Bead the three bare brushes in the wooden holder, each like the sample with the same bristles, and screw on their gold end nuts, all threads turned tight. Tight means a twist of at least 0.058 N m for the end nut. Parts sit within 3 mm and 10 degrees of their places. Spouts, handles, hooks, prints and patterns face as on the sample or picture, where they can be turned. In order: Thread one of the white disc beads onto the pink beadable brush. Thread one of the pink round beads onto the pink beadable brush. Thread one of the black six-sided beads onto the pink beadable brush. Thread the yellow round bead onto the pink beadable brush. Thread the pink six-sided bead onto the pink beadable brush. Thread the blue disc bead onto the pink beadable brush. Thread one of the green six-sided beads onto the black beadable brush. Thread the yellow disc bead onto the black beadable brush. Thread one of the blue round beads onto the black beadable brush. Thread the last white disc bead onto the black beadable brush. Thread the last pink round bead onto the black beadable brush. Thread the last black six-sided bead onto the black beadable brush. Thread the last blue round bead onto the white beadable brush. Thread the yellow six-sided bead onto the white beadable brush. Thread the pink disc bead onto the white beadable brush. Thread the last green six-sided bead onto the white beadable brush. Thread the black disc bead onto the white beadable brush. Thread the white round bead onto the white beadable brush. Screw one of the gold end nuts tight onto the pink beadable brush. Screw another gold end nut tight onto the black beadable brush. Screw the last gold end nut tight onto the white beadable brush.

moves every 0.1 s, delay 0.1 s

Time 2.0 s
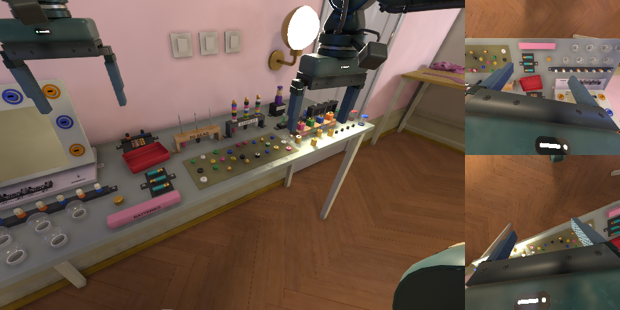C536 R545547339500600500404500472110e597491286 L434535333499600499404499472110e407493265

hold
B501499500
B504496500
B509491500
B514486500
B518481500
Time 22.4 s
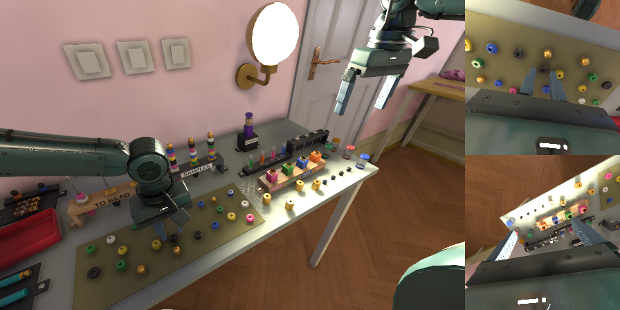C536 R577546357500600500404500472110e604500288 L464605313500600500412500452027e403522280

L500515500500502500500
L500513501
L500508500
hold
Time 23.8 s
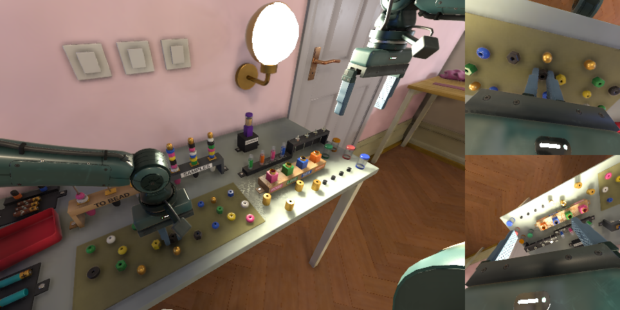C536 R577547357500600500404500472110e605500288 L464610313500600500411500454017e403525281

L479463506500499500500e485480483
L466461510
L458465512500499500500
L454468513500498500500
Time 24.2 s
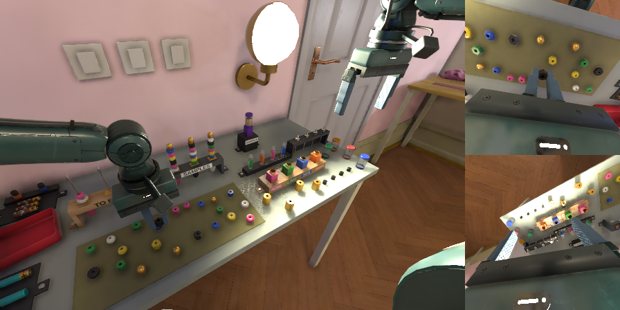C536 R577546357500600500404500472110e604500288 L456596316500600500412500453017e397518275

L453468514
L453468513500499501500
L453468513500499501500e488492482
L454469514500498500500e491492485
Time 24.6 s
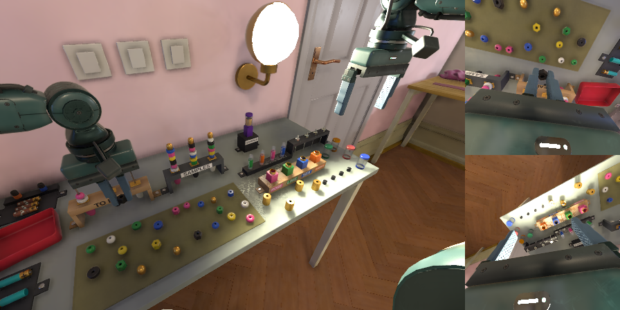C536 R577546357500600500404500472110e605500288 L437583322500600500413500452017e388516266

L454470514e493494488
L454475514500498501500e495497492
L455480513e497499495
L464489510e498501498
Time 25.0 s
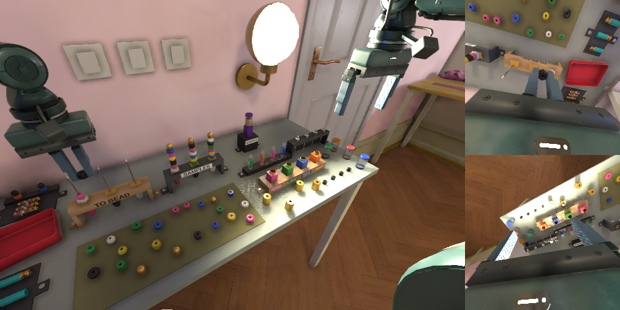C536 R577547357500600500404500472110e605500288 L418570328500600500414501450017e385514260

L475496507
L488500503
L496501501500500500500
hold
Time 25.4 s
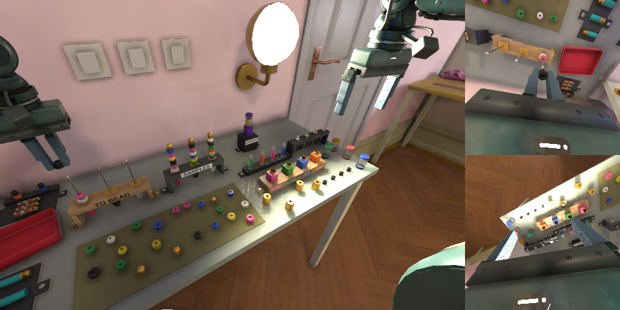C536 R577547357500600500404500472110e605500288 L407568331500600500414500449017e384514260

hold
L501506500
L500513500
L500516500
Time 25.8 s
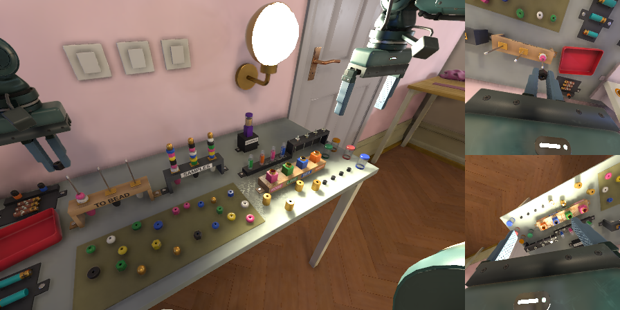C536 R577547357500600500404500472110e604500288 L407569331500600500414500449017e384515260

L500516500
L500517500
L499519500
L499526501
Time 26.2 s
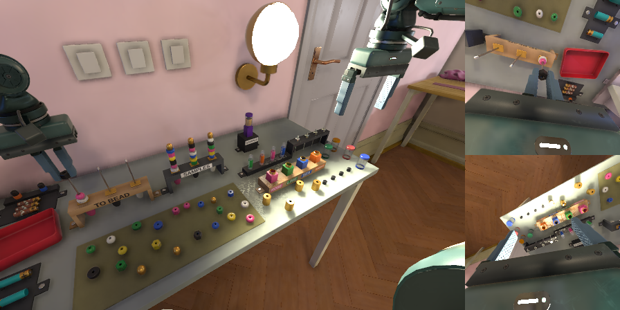C536 R577547357500600500404500472110e605500288 L407576331500600500414500449017e383518260

L500533501e499510504
L500529500
L500518500500500500510
L500509500
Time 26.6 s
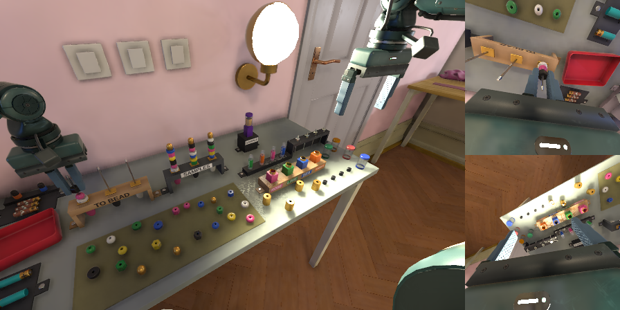C536 R577547357500600500404500472110e605500288 L407587331500600500414500449017e382522261

hold
hold
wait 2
L503499495
L507498488
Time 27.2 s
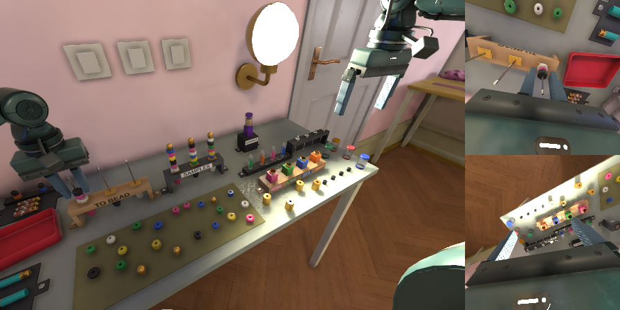C536 R577547357500600500404500472110e605500288 L407589331500600500414500449027e382523261

L515499478
L523501471
L529510470e495497490
L534519474500501500500e499499498
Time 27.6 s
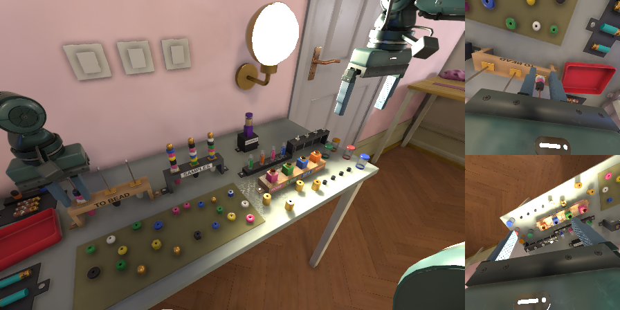C536 R577547357500600500404500472110e605500288 L412589323500600500414500449027e379522257

L536525477
L536526479500501500500
L535525480500501500500
L532522483
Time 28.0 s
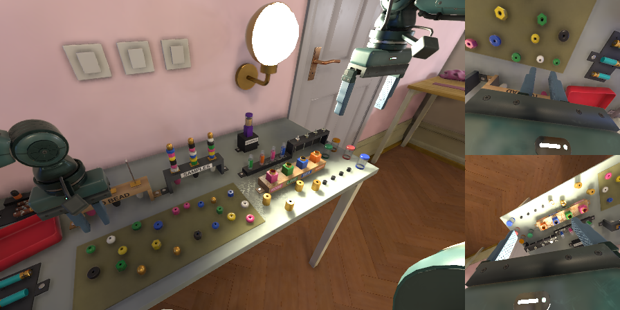C536 R577547357500600500404500472110e605500288 L426598313500600500413500450027e380523258

L524516487500501499500
L515509491
L507504496
hold
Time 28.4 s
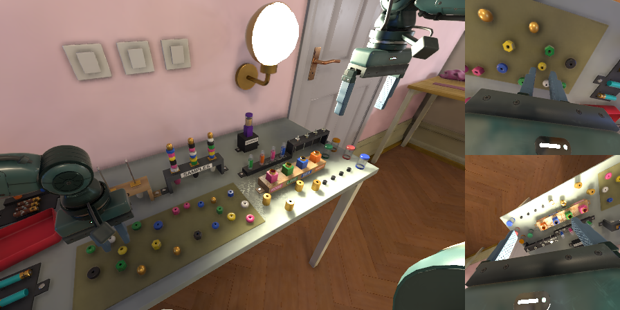C536 R577547357500600500404500472110e605500288 L437605307500600500413500451027e382525262

L500500500
hold
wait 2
L500504500
L500507500
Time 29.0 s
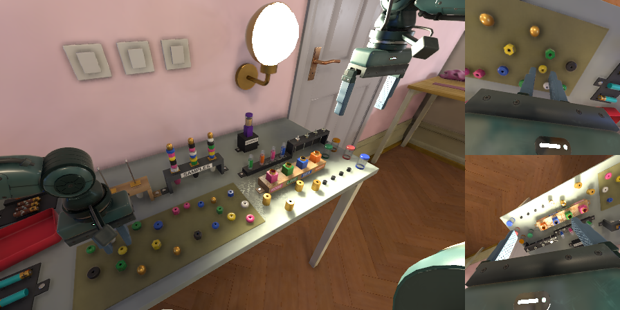C536 R577547357500600500404500472110e605500288 L437605306500600500413500451027e382525262

L500511500e503501504
L500511500e503501504
L500510500e503503504
L500509499e502504503
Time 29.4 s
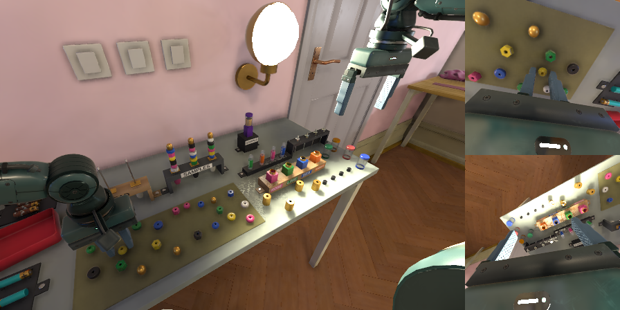C536 R577547357500600500404500472110e605500288 L437609306500600500413500451027e383526263

Le500503501
L501502500500500500500
hold
L500500500500500500473
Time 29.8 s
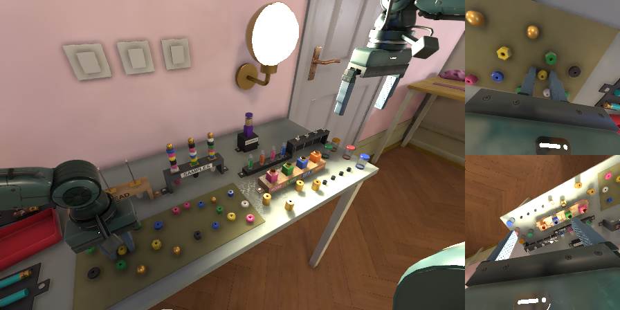C536 R577547357500600500404500472110e605500288 L437611306500600500413500451027e383527264

hold
hold
hold
hold
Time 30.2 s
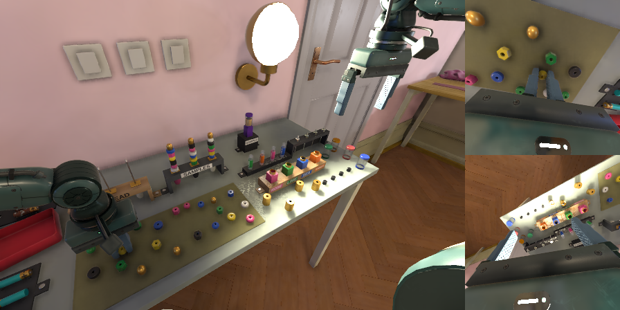C536 R577547357500600500404500472110e605500288 L437611306500600500413500451017e383527264

hold
L500492500
L499483501
L495470504
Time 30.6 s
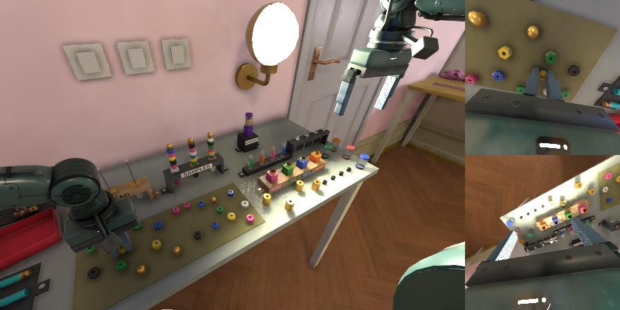C536 R577547357500600500404500472110e605500288 L437609306500600501413501451016e383526263

L488461509
L480456516
L475458520499499500500
L472459522e500486492
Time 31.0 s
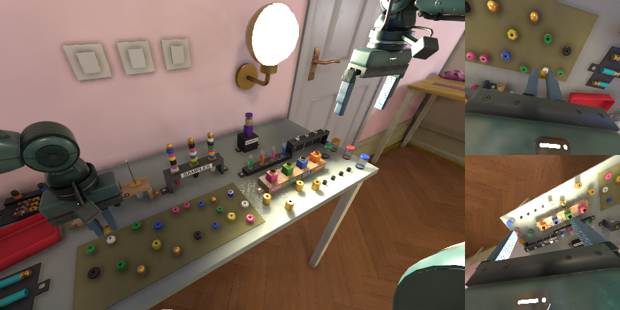C536 R577547357500600500404500472110e605500288 L432593311500600500413501451016e381521259

L471459523500499501500e502485494
L470459523
L470462523500499500500
L469467524500499500500
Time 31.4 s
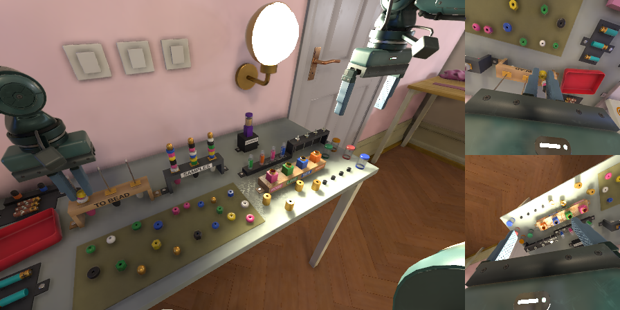C536 R577547357500600500404500472110e605500288 L418574322500600500414500450016e382515257

L469475524
L474486521
L482496514
L491500507
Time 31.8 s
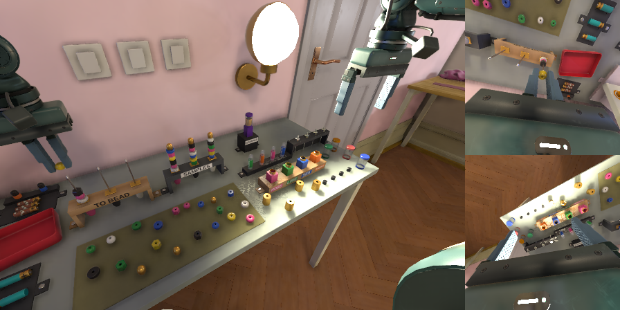C536 R577547357500600500404500472110e605500288 L408567331500600500414500449016e384515260

hold
hold
L500500500
L500501500
L500506500
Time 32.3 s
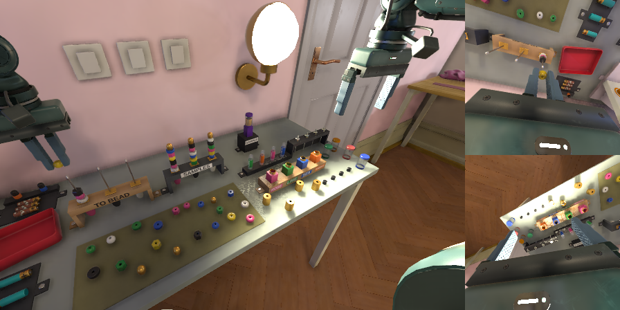C536 R577547357500600500404500472110e605500288 L407567331500600500414500449016e384515260

L500511499e499501500
L500515499
L500515500
L500515500
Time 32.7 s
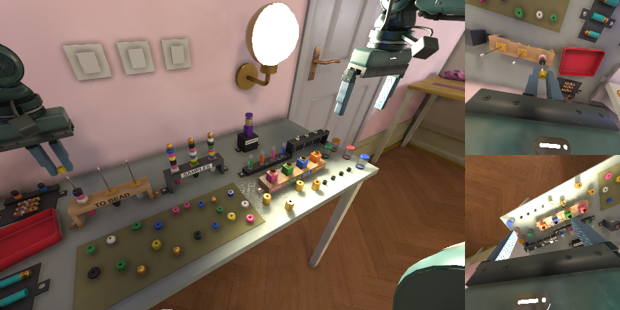C536 R577547357500600500404500472110e605500288 L407572331500600500414500449016e384516260

L500514500
L500520500
L500526500
L500524500
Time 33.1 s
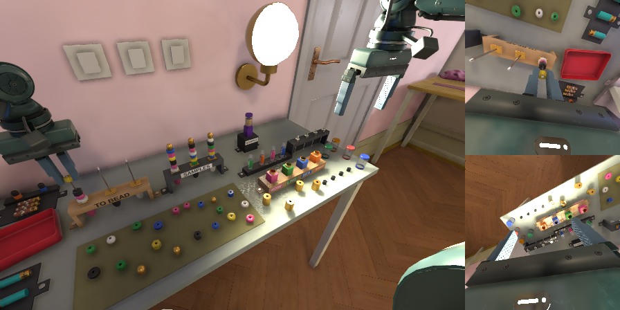C536 R577547357500600500404500472110e605500288 L407580331500600500414500449016e383519260

L500515500500500500511
L500507500
hold
hold
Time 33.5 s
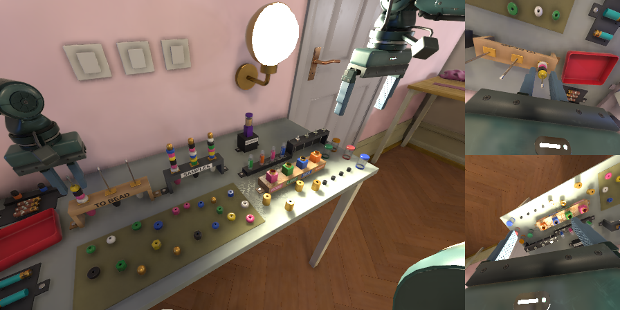C536 R577547357500600500404500472110e605500288 L407585331500600500414500449027e382522261

hold
hold
L503499494e499495496
L509498488
L519499480
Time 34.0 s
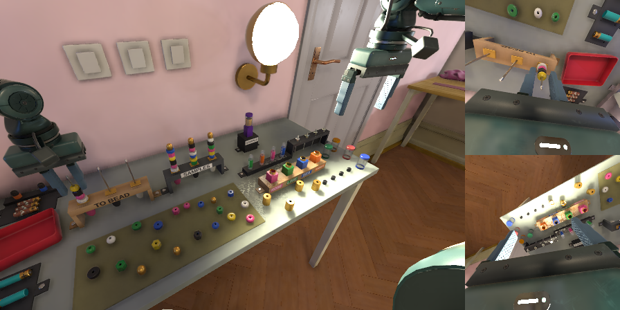C536 R577547357500600500404500472110e605500288 L409585329500600500414500449027e381520259

L528502477500502500500
L534507486500508500500
L535511499500514500500
L535514508500518500500e515502522
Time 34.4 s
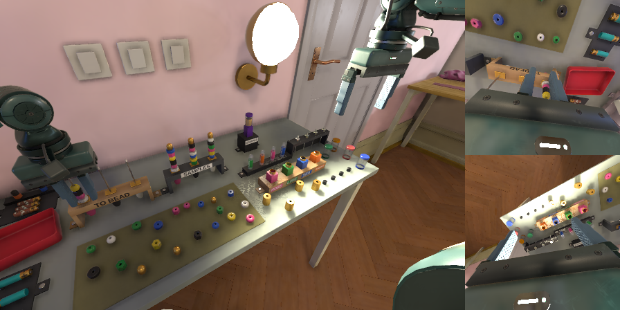C536 R577546357500600500404500472110e604500288 L421587323500600500409500458027e382520260

L535515510500519500500e517503523
L535515510500519500500e518504523
L534515509500518500500
L534514509500518500500
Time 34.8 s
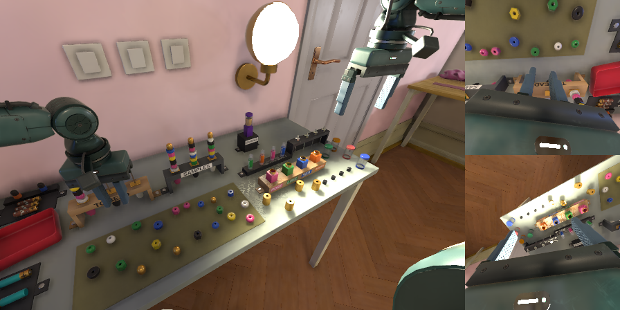C536 R577546357500600500404500472110e604500288 L434593326499600500402499481027e388521267

L534515509500518500500
L534515510500518500500
L534515510500518499500
L534514509500518499500e524507519
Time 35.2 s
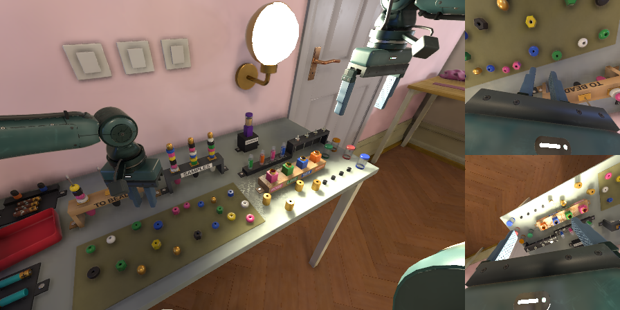C536 R577546357500600500404500472110e604500288 L450600330500600500401500510027e399526279

L532514509500517500500
L526512507500511500500
L518509505500505500500
L509505503
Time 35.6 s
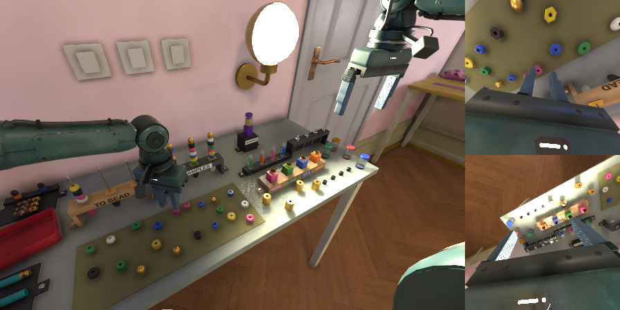C536 R577547357500600500404500472110e604500288 L460604333500600499404500527027e406529284

hold
hold
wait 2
L500503500501501500500
L499507500
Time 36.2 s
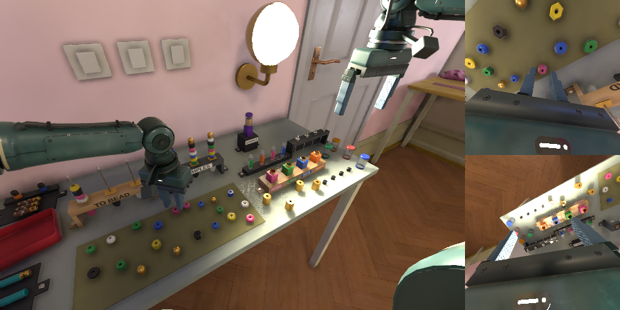C536 R577547357500600500404500472110e605500288 L461605333500600500404500527027e408530285

L499511500500502500500
L499511500
L500511500
L500508500500501500500
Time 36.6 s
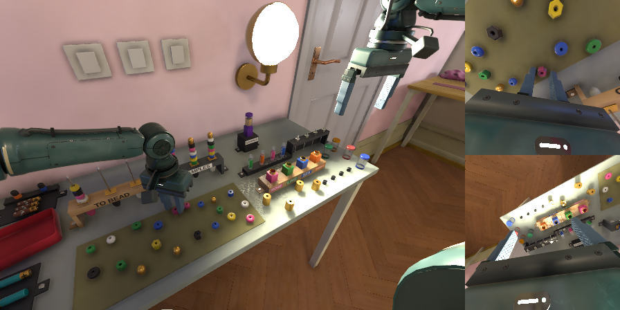C536 R577547357500600500404500472110e605500288 L461609333500600500404500529027e408532285

L500505500
hold
hold
L500500500500500500473
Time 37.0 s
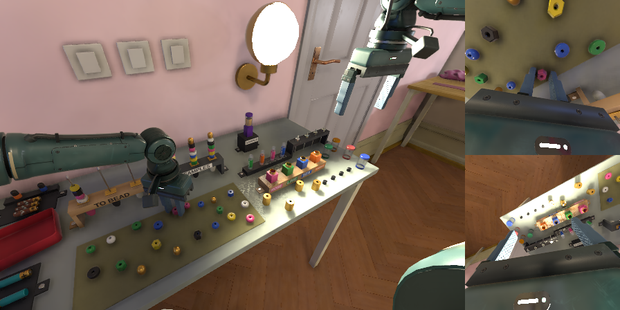C536 R577547357500600500404500472110e605500288 L461611333500600500405500530027e408533285

hold
hold
hold
hold
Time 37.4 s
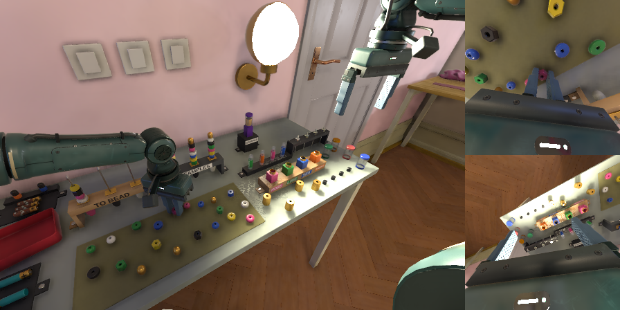C536 R577547357500600500404500472110e605500288 L461611333500600500405500530017e408533285

hold
L500491500
L498481500500499500500
L490469500500493500500e492480492
L480463499500486500500
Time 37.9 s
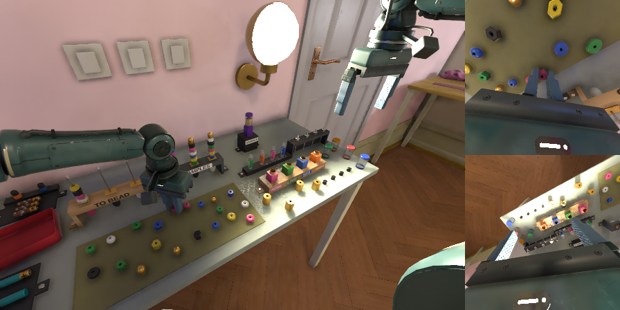C536 R577547357500600500404500472110e605500288 L461607333500600500405500530017e408532285

L469462498500482500500
L462466497499481500500
L458467497499480500500
L458469497500480500500e479484478
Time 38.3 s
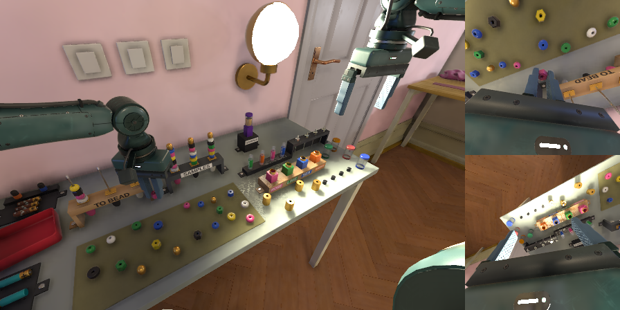C536 R577546357500600500404500472110e605500288 L447591333500600500400500504017e397522276

L458469498500480500500e481485478
L457469498500481500500e483487479
L457469498500481500500e485489480
L457470497500481500500e487490481
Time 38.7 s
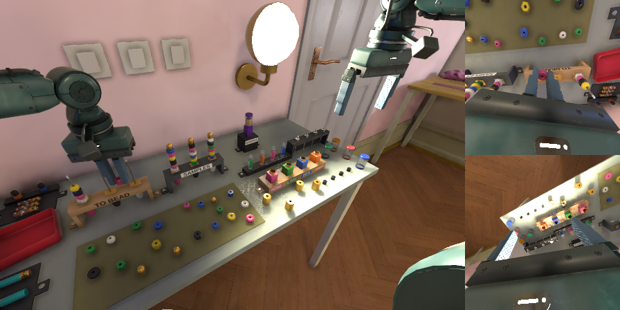C536 R577547357500600500404500472110e605500288 L432580332500600500402500478017e391518269

L456474497500480500500e488492482
L456480498500482500500e489495484
L464489498499488500500
L475496498
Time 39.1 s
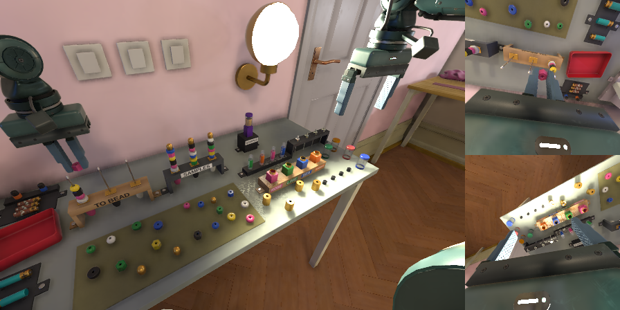C536 R577547357500600500404500472110e605500288 L414569332500600501412501453017e386514262

L487499499500499501500
hold
hold
hold
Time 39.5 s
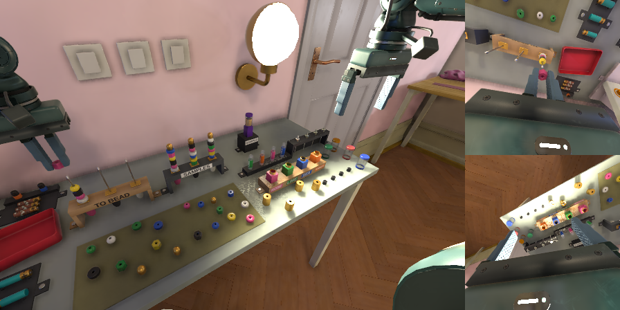C536 R577547357500600500404500472110e605500288 L407568331500600500414500449017e384515260

L500507500
L500514500
L500517500
L500516500
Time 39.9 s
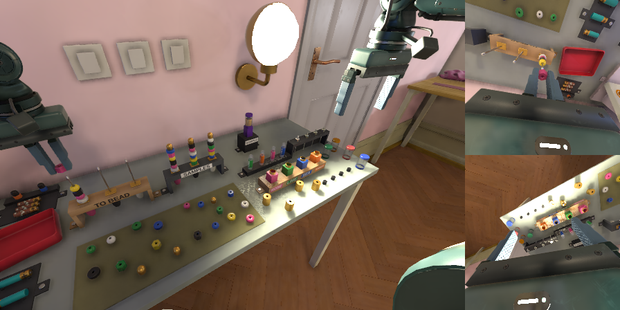C536 R577547357500600500404500472110e605500288 L407571331500600500414500449017e384516260

L500518500
L500519500
L500519500
L500516500500500500510e500503501
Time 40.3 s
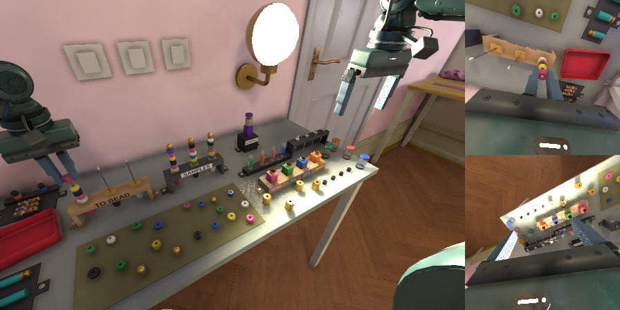C536 R577547357500600500404500472110e605500288 L407579331500600500414500449017e383519260

L500510500
hold
hold
hold
hold
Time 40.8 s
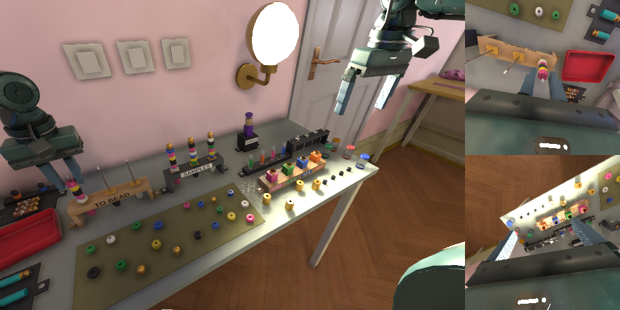C536 R577546357500600500404500472110e605500288 L407582331500600500414500449027e383520261

L503499494
L508499488
L517499479
L526502475500500500505
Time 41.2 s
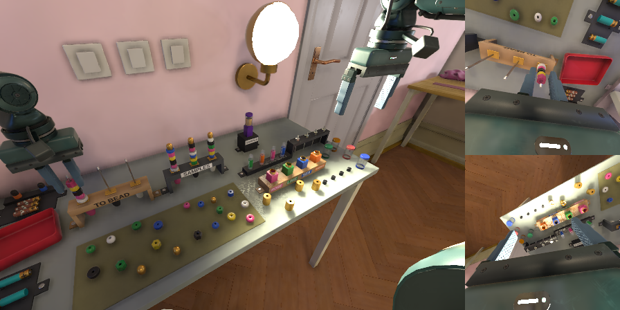C536 R577546357500600500404500472110e605500288 L409582328500600500414500449027e382519259

L535512481
L541522493500501500500e508501513
L544528501e515503523
L543527503e517505525
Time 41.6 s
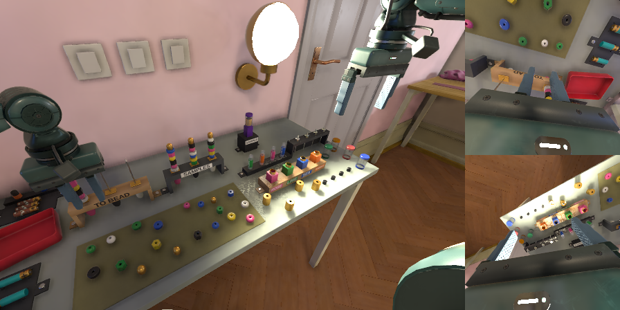C536 R577546357500600500404500472110e605500288 L424588321499600500414500449032e382519259

L543528503500501499500e519507526
L543527503
L542526502
L538522502500501500500
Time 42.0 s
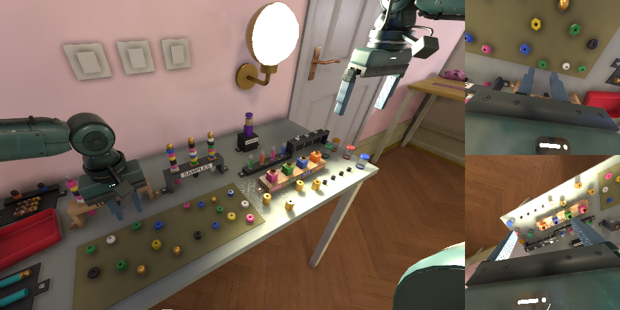C536 R577547357500600500404500472110e605500288 L442599322500600500413500450032e390522270

L529516502
L519510502
L509504501
hold
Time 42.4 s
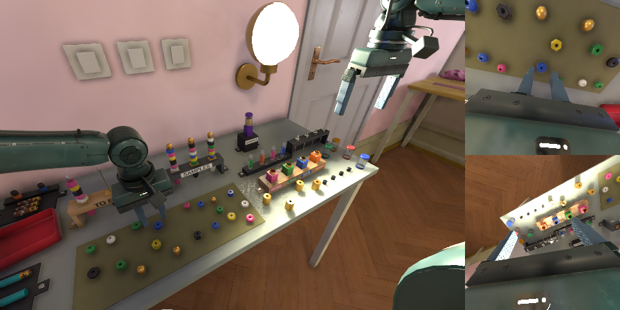C536 R577547357500600500404500472110e604500288 L452605323500600500413500451032e397525277

hold
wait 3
L500504500
L500508500
L500511500
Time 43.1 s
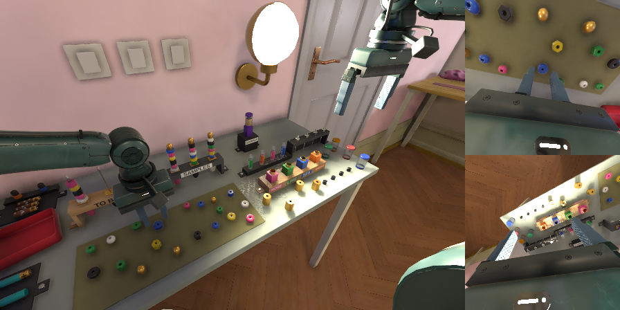C536 R577547357500600500404500472110e604500288 L452605323500600500413500451032e398526278

L500511500
L500510500
L500508500
L500505500
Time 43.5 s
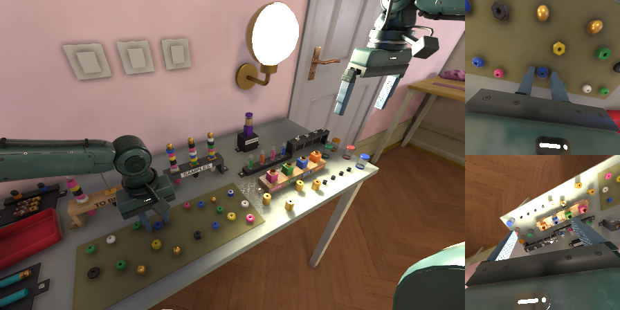C536 R577547357500600500404500472110e605500288 L452610323500600500413500451032e398528279

hold
hold
L500500500500500500468
hold
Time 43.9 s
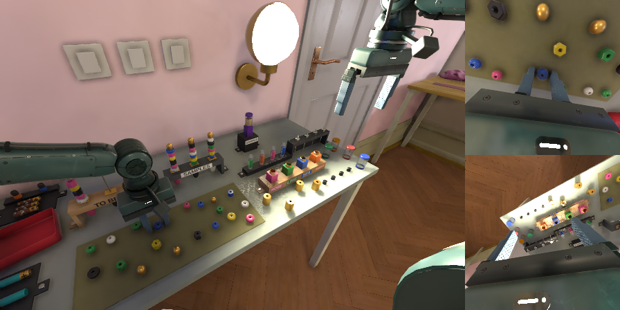C536 R577547357500600500404500472110e605500288 L452611323500600500413500451031e398529279

hold
hold
hold
hold
L500491500e500492498
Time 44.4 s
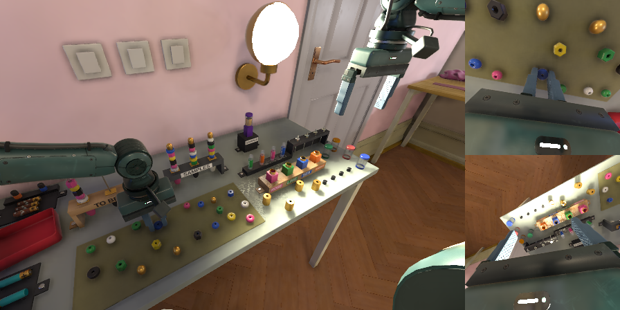C536 R577547357500600500404500472110e605500288 L452611323500600500413500451020e398529279

L498481500e499486496
L490468502
L480460503
L469456505500499500500
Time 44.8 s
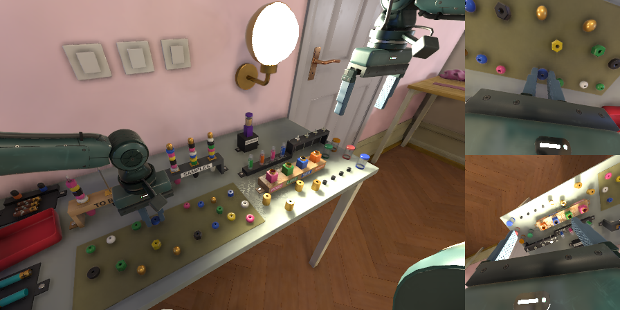C536 R577547357500600500404500472110e604500288 L450602323500600500413500451020e395523275

L461459506
L457460507
L457461507500499500500e487487480
L457461507e490487482
